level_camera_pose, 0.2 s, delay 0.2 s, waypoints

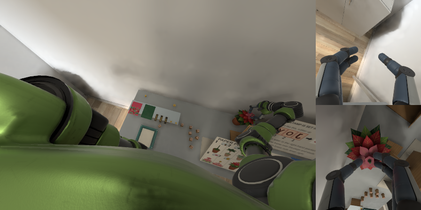R 723 762 280, 2 100 -6, 25 -6 -97, 24, tips 0 -21 144, 12 19 147, -12 20 147. L -557 750 304, -56 73 39, 1 -47 88, 46, tips 0 32 146, 12 -31 147, -12 -31 147. Base. Camera 953, 0 90 43, 100 0 0
R681691320502600494525494403024t500500500i500500500m500500500 L361688326444573539501453588046t500500500i500500500m500500500 B500500500

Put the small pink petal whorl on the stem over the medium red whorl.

R681684320502600494525494403031t500496501i500504500m500503500 L366688333445573539501453588037t500494499i500506500m500506500
